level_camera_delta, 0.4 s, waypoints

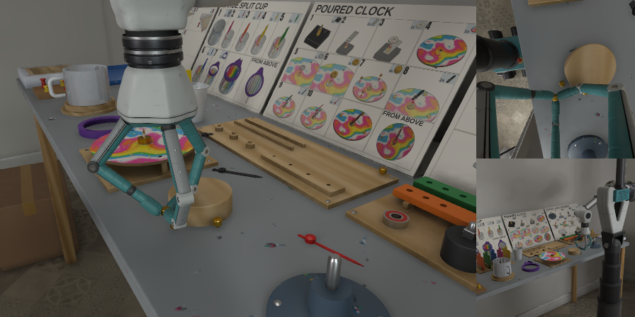R -87 269 407, 0 100 0, 100 0 -5, 8, tips 0 -10 167, 8 5 167, -9 5 167. Camera 284, 0 39 92, 100 0 0

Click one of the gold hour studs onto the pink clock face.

R470486634500500500492t500505497i494496496m507495495
